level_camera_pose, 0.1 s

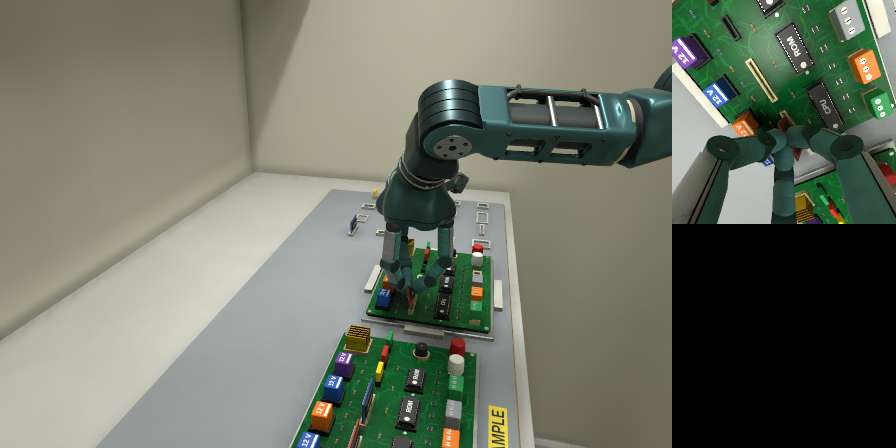R 96 330 595, -3 100 2, 23 3 -97, 0, tips 0 -6 151, 9 5 152, -6 4 151. Base. Camera 388, 0 38 92, 100 0 0
R524583399497600502523503403000t500500500i500500500m500500500 B500500500

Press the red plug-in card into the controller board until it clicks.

R525586401499600503523503403000t500507496i485491491m511494493
